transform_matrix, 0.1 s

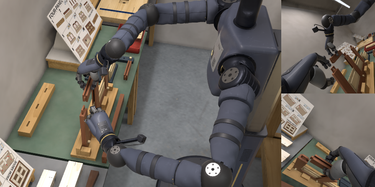R 599 102 1129, 0 0 -100, 100 -8 0, 15, tips 15 31 125, 24 60 126, 6 61 125, -10 42 56, -22 42 51. L 537 258 1113, 39 -60 -70, -38 58 -72, 35, tips 15 -22 125, 24 -72 126, 6 -72 125, -9 -40 66, -21 -39 60. Camera 353 1106 2125, 3 -71 -71, -99 -9 5
right matrix: 0.084 0.996 0.003 0.599 0.996 -0.084 -0.001 0.102 -0.001 0.003 -1.000 1.129; gripper: 0.015; thumb: 0.015 0.031 0.125; index: 0.024 0.060 0.126; middle: 0.006 0.061 0.125; ring: -0.010 0.042 0.056; little: -0.022 0.042 0.051
left matrix: -0.838 -0.379 0.392 0.537 -0.545 0.583 -0.602 0.258 -0.001 -0.718 -0.696 1.113; gripper: 0.035; thumb: 0.015 -0.022 0.125; index: 0.024 -0.072 0.126; middle: 0.006 -0.072 0.125; ring: -0.009 -0.040 0.066; little: -0.021 -0.039 0.060

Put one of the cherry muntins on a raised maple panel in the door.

right matrix: 0.097 0.995 -0.003 0.600 0.995 -0.097 0.001 0.102 0.001 -0.003 -1.000 1.126; gripper: 0.000; thumb: 0.017 0.043 0.122; index: 0.023 0.053 0.124; middle: 0.006 0.057 0.124; ring: -0.010 0.043 0.056; little: -0.021 0.041 0.051
left matrix: -0.838 -0.379 0.392 0.537 -0.545 0.583 -0.602 0.258 0.000 -0.718 -0.696 1.113; index: 0.024 -0.071 0.126; middle: 0.006 -0.071 0.125; ring: -0.010 -0.040 0.066
